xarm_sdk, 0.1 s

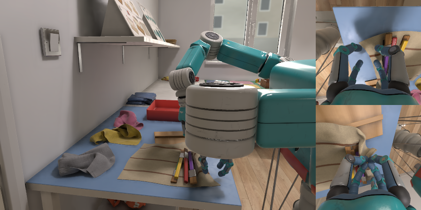R 392 -58 71, -26 0 -97, -68 71 18, 1, tips 0 -9 120, 6 0 118, 0 4 117, -7 0 119. L 343 78 45, 9 0 -100, 71 70 7, 44, tips 0 28 123, 29 0 123, 0 -29 123, -28 0 123. Base. Camera 398 663 371, 17 -95 -24, -98 -18 0
right.set_servo_cartesian([392.5, -57.7, 71.3, 169.2, -10.3, -133.9])
right.set_gripper_position(4)
right.move_thumb(0.0, -9.5, 119.8)
right.move_index(6.2, 0.0, 118.3)
right.move_middle(0.0, 4.5, 117.4)
right.move_ring(-7.1, 0.0, 119.1)
left.set_servo_cartesian([342.9, 78.1, 45.3, 176.2, 3.4, 134.7])
left.set_gripper_position(296)
left.move_thumb(0.0, 28.5, 123.2)
left.move_index(28.7, 0.0, 122.9)
left.move_middle(0.0, -28.8, 123.0)
left.move_ring(-28.3, 0.0, 123.1)
base.move(0.0, 0.0, 0.0)

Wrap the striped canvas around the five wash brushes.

right.set_servo_cartesian([392.4, -57.8, 71.3, 169.2, -10.3, -133.9])
right.set_gripper_position(0)
right.move_thumb(0.0, 5.2, 110.4)
right.move_index(-12.7, 0.0, 105.0)
right.move_middle(0.0, -12.3, 105.2)
right.move_ring(13.7, 0.0, 103.7)
left.set_servo_cartesian([347.1, 82.2, 34.6, 179.6, 0.4, 134.9])
left.set_gripper_position(297)
left.move_thumb(0.0, 28.6, 123.2)
left.move_index(28.8, 0.0, 122.9)
left.move_middle(0.0, -28.1, 122.9)
left.move_ring(-27.6, 0.0, 123.0)
base.move(-0.2, 0.0, 0.0)
